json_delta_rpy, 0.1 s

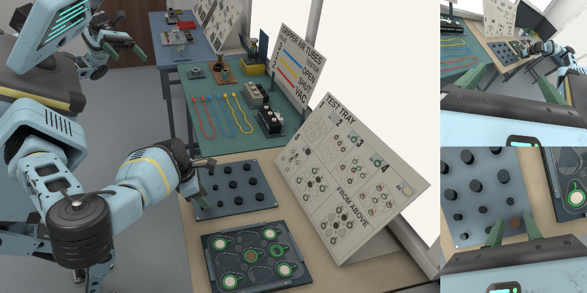R 460 -384 37, 40 -11 -91, -27 -96 0, 42. L 396 112 297, 30 -89 -35, -84 -42 34, 110. Base. Camera 238 -961 735, 33 70 -63, 91 -42 0

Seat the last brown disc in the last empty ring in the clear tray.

{"right": {"position": {"x": 0.2, "y": -0.8, "z": -1.3}, "rotation": {"roll": -0.4, "pitch": 0.2, "yaw": 0.0}}}
